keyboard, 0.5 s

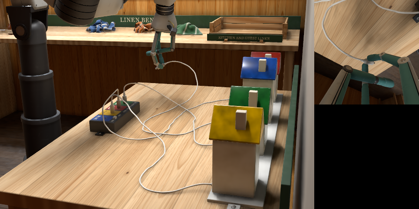R 10 318 1474, -6 94 34, -98 -11 14, 36, tips 0 53 154, 11 1 196, -10 1 195. Base. Camera 446, -1 30 95, 100 3 0

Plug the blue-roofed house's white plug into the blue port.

> d5 r14 s83 i4 e4 l19 x15
